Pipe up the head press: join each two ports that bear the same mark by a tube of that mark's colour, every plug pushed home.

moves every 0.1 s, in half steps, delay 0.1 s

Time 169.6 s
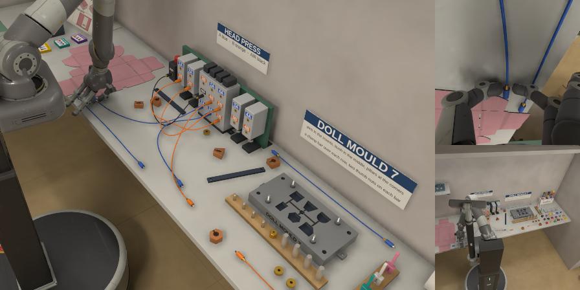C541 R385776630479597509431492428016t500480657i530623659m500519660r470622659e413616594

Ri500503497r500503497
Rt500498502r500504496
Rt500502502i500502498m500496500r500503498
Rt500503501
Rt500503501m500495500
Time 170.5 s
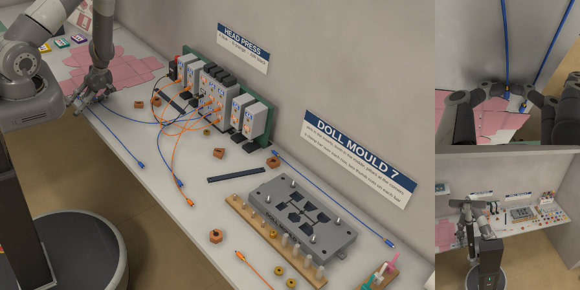C541 R385776631479597509431492428006t500484657i530621660m500513660r470624657e413616594

Rt500509494i500500499m500482488r500494505
Rt500517489i500497503m500471478r500493506
Rt500521487i500494505m500469476r500492506
Rt500520488i500493505m500472479r500492506
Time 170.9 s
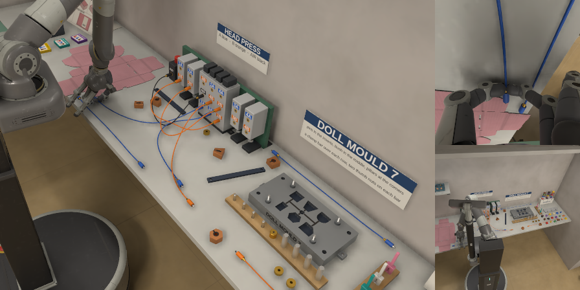C541 R385777630479597509431491428000t500486655i530617664m500507657r470618662e413616594

Rt500518490i500493505m500474481r500492506
Rt500516491i500494504m500476483r500492505
Rt500514493i500495503m500478486r500492505
Rt500512493i500497502m500480488r500492505
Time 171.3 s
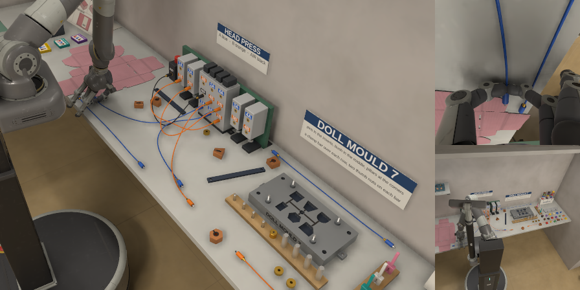C541 R385776630479597509431491428000t500486656i530609669m500508658r470609669e413616594

Rt500510495m500483491r500494504
R498500499t500508496m500486493r500498501
R498484499500502500500t500509496i500502499r500502499
R498462499500504500500t500510495i500503498m500485491r500504498
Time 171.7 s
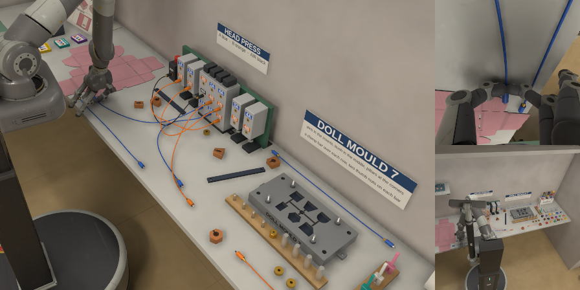C541 R385775630479597509430491429000t500486657i530608670m500507659r470604671e413615593

R502430501499512502500t500511494m500484490r500502499
R508408501499520502500t500509495i500502498m500486492r500497501
R523396497499528502500t500510495i500499501r500495503
R539396490498536504500t500509495i500497502r500496502
